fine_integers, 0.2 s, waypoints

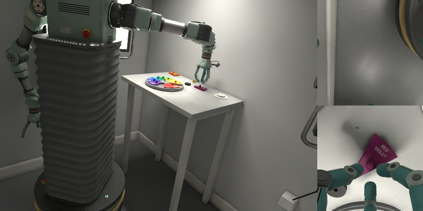R 417 -627 918, 0 0 -100, -97 24 0, 22, tips 0 -19 147, 16 9 147, -16 10 146. L 106 387 456, 0 0 -100, 0 -100 0, 142, tips 0 82 147, 71 -41 147, -71 -41 147. Base. Camera -1027 -555 1288, 92 12 -38, 18 -97 13
41723,-62698,91839,19376,-24694,14,2163,0,-1884,14656,1616,936,14652,-1622,977,14629,10591,38729,45604,31399,32,30,14210,0,8201,14657,7108,-4105,14653,-7108,-4103,14654,0,0,0

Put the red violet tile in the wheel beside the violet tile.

41808,-62694,90356,19368,-24692,19,2202,0,-1823,14662,1645,945,14661,-1575,935,14648,10599,38750,45596,31395,30,33,14210,0,8202,14656,7110,-4106,14652,-7110,-4104,14652,1,-4,0
